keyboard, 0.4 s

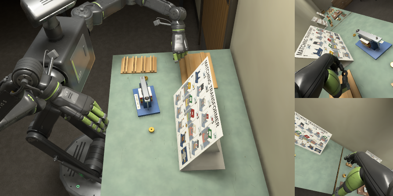R -227 734 540, 0 100 0, 98 0 -19, 96, tips 15 -12 123, 21 106 124, 4 106 125, -13 107 122, -28 104 102. L 74 1086 1149, 0 100 1, -2 -1 100, 7, tips 18 -32 106, 18 -62 107, 6 -45 63, -10 -43 57, -22 -41 51. Base. Camera 1234, -5 77 64, 100 6 0

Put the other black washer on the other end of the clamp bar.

R> a1 L> a83 s30 e10 x7 middle 0 0 -1
